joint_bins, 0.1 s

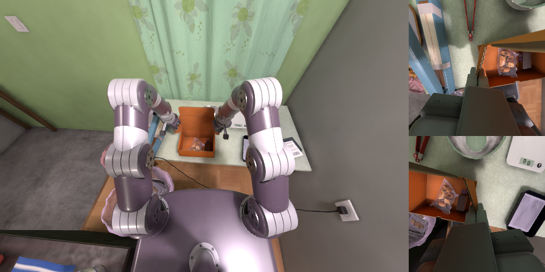R joints -13 43 -2 108 -1 15 -5, 518 -87 913, 27 6 -96, 32 -95 4, 6. L joints 0 43 1 103 9 18 -35, 537 181 911, 26 -5 -97, -45 -89 -8, 7. Torso joints 707. Base. Head 0 55. Camera 16 1 1572, 57 0 -82, 0 -100 0

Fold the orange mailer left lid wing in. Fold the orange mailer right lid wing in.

127 127 129 129 132 125 140 16 126 126 129 131 127 124 146 16 128 128 128 128 128 128
